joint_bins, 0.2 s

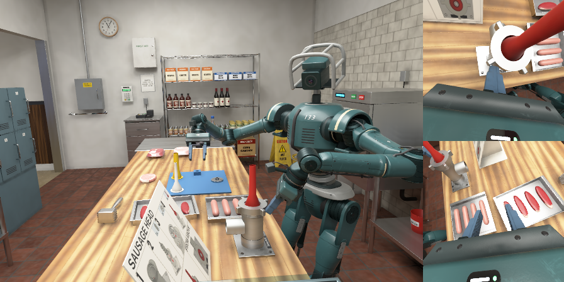R joints 59 43 -39 93 87 -77 155, 559 -164 228, 33 63 -71, 89 -46 0, 51. L joints 64 72 -63 105 -86 64 -9, 495 292 154, 35 -41 -84, -64 -76 10, 0. Torso joints 475. Base. Camera 1011 989 567, -40 -89 -21, -91 42 -3

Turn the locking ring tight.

128 128 128 128 128 128 128 118 142 97 127 81 140 166 115 0 128 128 128 128
